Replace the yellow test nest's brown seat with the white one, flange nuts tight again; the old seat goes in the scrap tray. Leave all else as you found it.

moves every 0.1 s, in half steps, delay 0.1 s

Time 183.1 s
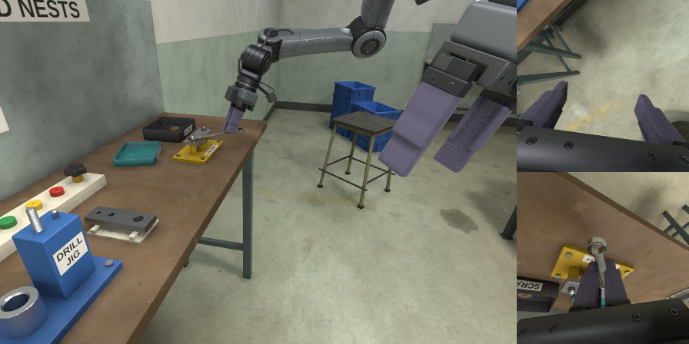C528 R482575462463591480546500411012e582509489 L542531316470595508583521551094e633521331

hold
R500500496500502500500
R505500486500514500500
R510500473500528500500
R512500467500532500500
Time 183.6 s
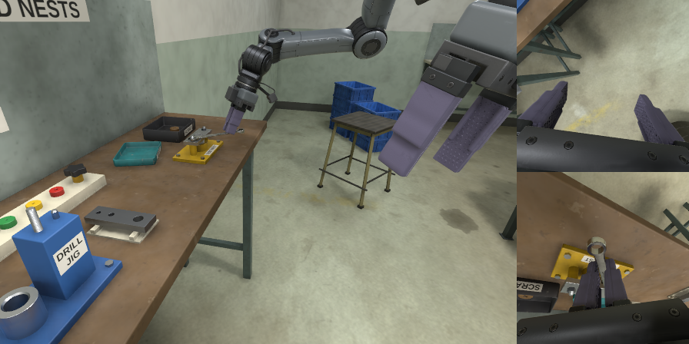C528 R482575460461591483539500408012e586511486 L542531316470595508583521551094e633521331

R510500467500532500500
R505500466498534500500
R503500464498534500500
R501500464498534502500
R499500464498534502500
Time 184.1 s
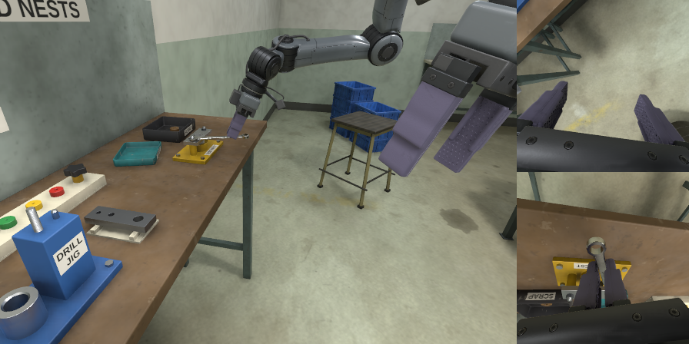C528 R485575451458591497506500400012e591514479 L542531316471595508583521551094e633521331

R497500462498534500500
R495498462498534500500
R491498463498534500500
R489498463498532500500
R487500463498534500500
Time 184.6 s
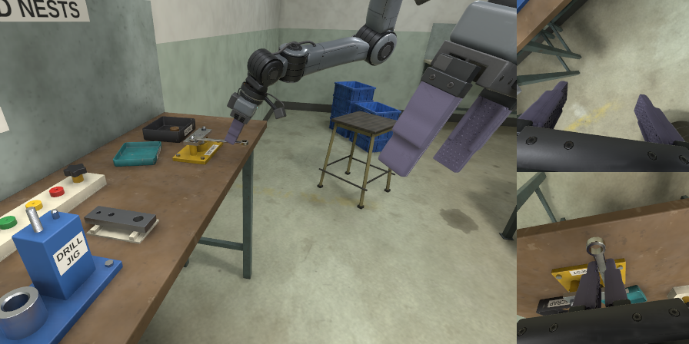C528 R484575441460591513470500405012e582513482 L542531316471595508583521551094e633521331

R485500463498534502500
R483500463498534502500
R479500465498534502500
R477500466498536502500
R475500466498536502500
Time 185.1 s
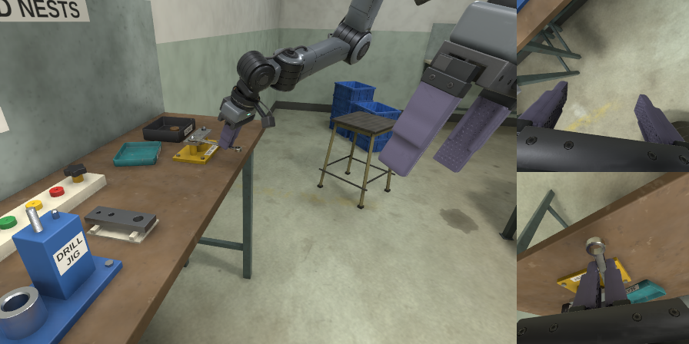C528 R481575434465590525443501418012e564513479 L542531316471595508583521551094e633521331

R474498468498534502500
R472498472498532502500
R478496480498520502500
R487496489496508502500
hold
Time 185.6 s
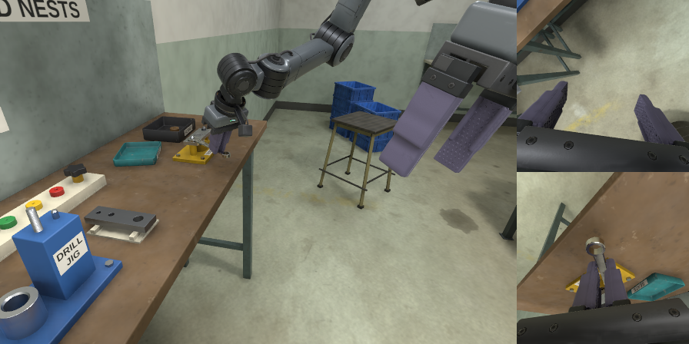C528 R476575428473590533425501434012e554514472 L542531316471595508583521551094e633521331

hold
R500498500498490502500
R508498505498482502500
R518498505500482502500
R524496496500488502500
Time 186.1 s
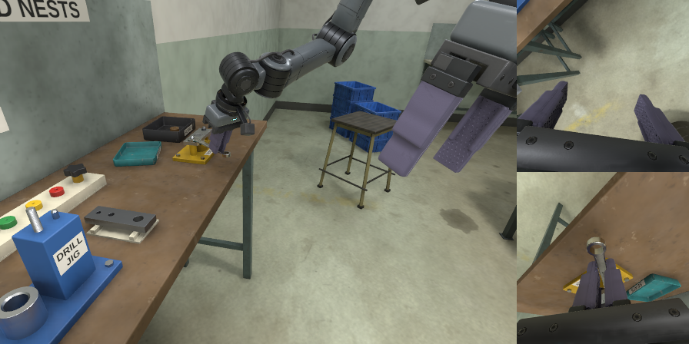C528 R478575429469591529430499429012e558513475 L542531316470595508583521551094e633521331

R525484490
R522470494500498500500
R514468527
R509474566500498498500
R505486590500496500500
